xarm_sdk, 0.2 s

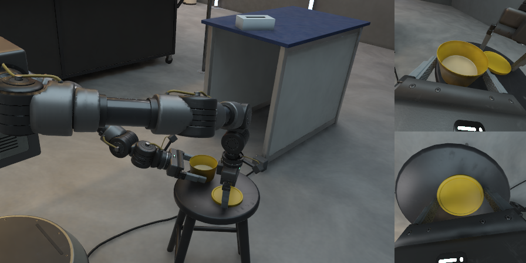R 621 -402 462, 0 0 -100, -87 -50 0, 105. L 639 -258 474, 73 -61 -30, -64 -77 0, 105. Camera -183 -988 1223, 64 60 -48, 70 -71 7
right.set_servo_cartesian([621.4, -401.6, 462.4, 180.0, 0.1, -60.3])
right.set_gripper_position(811)
left.set_servo_cartesian([638.5, -257.8, 473.7, -179.9, -72.7, -40.1])
left.set_gripper_position(808)

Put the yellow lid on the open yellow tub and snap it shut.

right.set_servo_cartesian([620.6, -401.2, 462.1, 180.0, 0.1, -60.2])
right.set_gripper_position(733)
left.set_servo_cartesian([638.5, -258.0, 473.7, -179.8, -72.7, -40.1])
left.set_gripper_position(672)
